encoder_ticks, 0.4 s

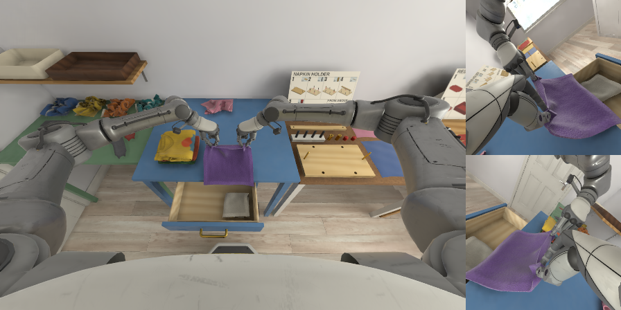R joints 68 47 -81 100 99 -40 -34, 606 -55 926, 0 4 -100, 0 100 4, 0, tips 17 42 133, 17 62 135, 7 48 68, -11 47 60. L joints 55 48 -62 100 93 -54 -38, 608 100 926, 0 -4 -100, 0 100 -4, 0, tips 17 -43 133, 17 -63 135, 7 -48 68, -11 -47 60. Torso joints 811. Base. Head 0 54. Camera 130 0 1500, 58 0 -81, 0 -100 0
2826,2579,1127,3186,3170,1591,1665,0,17,42,133,17,62,135,7,48,68,-11,47,60,2673,2592,1340,3190,3109,1430,1614,0,17,-43,133,17,-63,135,7,-48,68,-11,-47,60,811,0,0,2048,2049,2663

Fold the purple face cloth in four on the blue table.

2825,2532,1146,3068,3234,1557,1566,0,18,56,128,20,47,129,7,48,68,-12,47,60,2696,2545,1335,3077,3144,1419,1541,0,18,-55,128,20,-47,129,7,-48,68,-11,-46,60,810,0,0,2048,2048,2663
